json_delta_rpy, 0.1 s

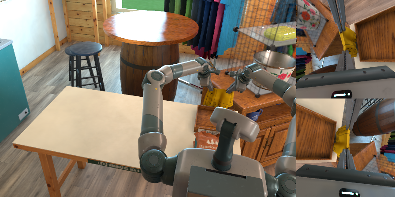R 861 -65 169, 48 32 -82, 86 0 50, 3. L 861 44 169, 48 -32 -82, -86 0 -50, 3. Base. Camera -654 110 1045, 82 18 -55, 23 -97 2

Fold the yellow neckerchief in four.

{"right": {"position": {"x": -8.9, "y": 0.0, "z": -4.5}, "grip": 0.05}, "left": {"position": {"x": -8.4, "y": -0.1, "z": -4.9}, "rotation": {"roll": 0.2, "pitch": 0.3, "yaw": 0.2}, "grip": 0.00}}
